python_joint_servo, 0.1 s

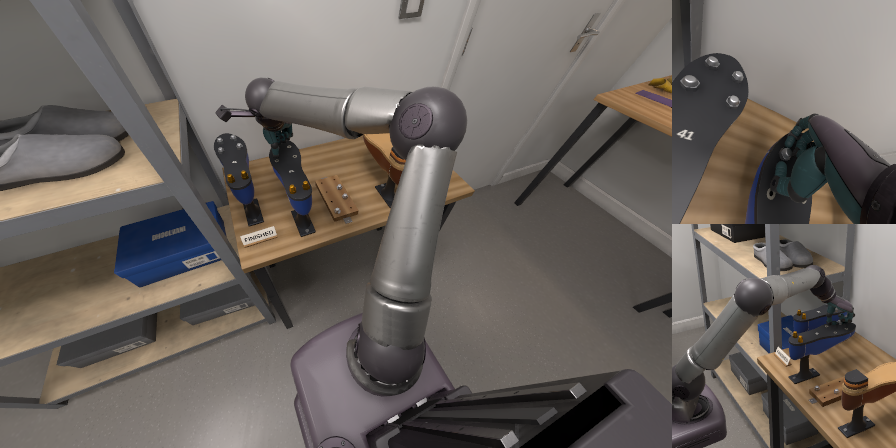R joints 33 39 61 81 -64 57 56, 657 30 166, -2 -1 -100, 96 -28 -2, 13, tips 17 27 106, 17 67 107, 7 43 74, -10 40 66, -21 39 59. Torso joints 508. Base. Camera 10 123 626, 56 -25 -79, -40 -91 0
arm.servo_j([0.568, 0.673, 1.063, 1.411, -1.114, 0.989, 0.980])
arm.gripper.move(0.013)
arm.move_thumb(0.017, 0.027, 0.106)
arm.move_index(0.017, 0.067, 0.107)
arm.move_middle(0.007, 0.043, 0.074)
arm.move_ring(-0.010, 0.040, 0.066)
arm.move_little(-0.021, 0.039, 0.059)
torso.move(0.508)
base.move(0.000, 0.000, 0.000)

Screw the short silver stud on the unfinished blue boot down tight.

arm.servo_j([0.784, 0.871, 1.359, 1.381, -0.985, 0.902, 0.230])
arm.move_thumb(0.018, 0.027, 0.106)
arm.move_index(0.017, 0.067, 0.108)
arm.move_middle(0.007, 0.043, 0.073)
